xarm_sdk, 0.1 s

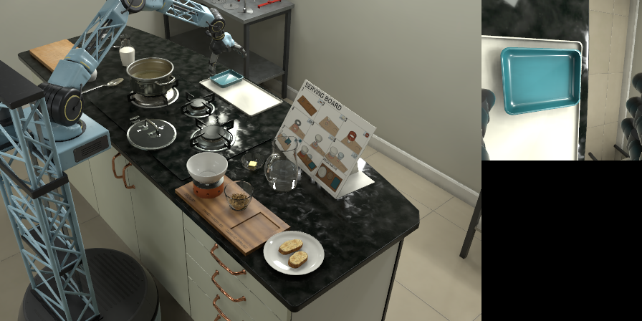R 1010 157 114, 39 15 -91, 92 -13 38, 152, tips 0 -90 176, 30 87 178, 0 87 178, -30 87 178. Base. Camera -680 -1660 1367, 56 57 -60, 71 -70 0
arm.set_servo_cartesian([1009.9, 156.7, 114.1, 157.4, -11.0, 86.7])
arm.set_gripper_position(850)
arm.move_thumb(0.0, -89.6, 175.8)
arm.move_index(30.3, 87.4, 178.3)
arm.move_middle(0.0, 87.4, 178.2)
arm.move_ring(-30.3, 87.5, 178.1)
base.move(0.0, 0.0, 0.0)

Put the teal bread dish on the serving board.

arm.set_servo_cartesian([1011.2, 156.9, 108.8, 158.8, -10.9, 86.4])
arm.move_thumb(0.0, -89.6, 176.4)
arm.move_index(30.3, 87.8, 178.4)
arm.move_middle(0.0, 87.3, 178.3)
arm.move_ring(-30.3, 87.1, 178.3)
